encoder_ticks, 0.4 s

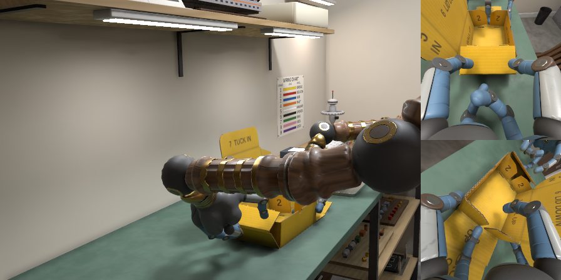R joints 51 45 -87 84 88 -59 24, 697 -38 50, 8 77 -64, 100 -8 3, 156, tips 0 -87 179, 50 0 179, 0 88 179, -38 -5 180. L joints 56 53 -81 66 103 -81 42, 711 262 69, -6 -76 -64, -75 -39 54, 67, tips 0 65 179, 65 0 179, 0 -22 179, 26 0 114. Torso joints 478. Base. Camera 203 1202 472, 52 -84 -17, -85 -53 -3
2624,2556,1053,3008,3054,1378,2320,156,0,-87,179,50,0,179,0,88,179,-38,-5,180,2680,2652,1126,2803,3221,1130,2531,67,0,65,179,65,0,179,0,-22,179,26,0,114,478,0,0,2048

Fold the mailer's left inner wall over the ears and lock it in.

2621,2552,1055,3000,3061,1377,2307,141,0,-83,179,50,0,179,0,82,180,-49,-5,182,2673,2628,1121,2838,3197,1158,2568,67,0,65,179,65,0,179,0,-22,179,26,0,114,477,0,0,2048
